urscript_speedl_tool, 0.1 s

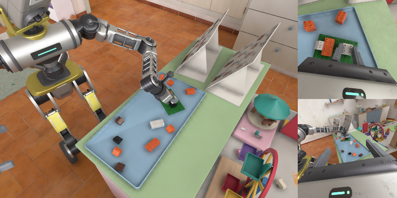R -370 431 209, 81 17 56, 57 -3 -82, 110. L 121 704 601, 58 77 26, 41 0 -91, 30. Base. Camera 774, 0 76 65, 100 0 0

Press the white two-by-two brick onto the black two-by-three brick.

speedl(in_tool([0.000, 0.000, 0.000, 0.00, 0.00, 0.00]), a=5) # right
rq_move(0) # right
speedl(in_tool([-0.005, -0.001, 0.005, 0.00, 0.00, 0.00]), a=5) # left
rq_move(208) # left
set_base([0.000, 0.000, 0.00])
